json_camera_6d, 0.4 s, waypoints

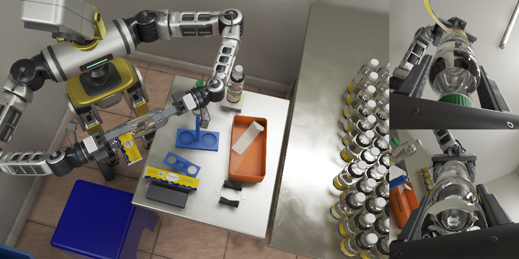R -204 8 1119, 88 -43 19, 9 -23 -97, 59. L -118 -33 1137, -88 44 -19, 19 -4 -98, 58. Base. Camera 1393, 0 -43 -90
{"right": {"position": [-0.204, 0.008, 1.119], "rotation": [-0.462, -0.872, 0.162, 0.094, -0.230, -0.969], "gripper": 0.059}, "left": {"position": [-0.118, -0.033, 1.137], "rotation": [0.441, 0.897, 0.044, 0.187, -0.043, -0.981], "gripper": 0.058}, "base": [0.000, 0.000, 0.000]}

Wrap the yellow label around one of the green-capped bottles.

{"right": {"position": [-0.204, 0.007, 1.119], "rotation": [-0.461, -0.872, 0.165, 0.094, -0.233, -0.968], "gripper": 0.054}, "left": {"position": [-0.118, -0.034, 1.136], "rotation": [0.434, 0.900, 0.045, 0.198, -0.047, -0.979], "gripper": 0.048}, "base": [0.000, 0.000, 0.000]}
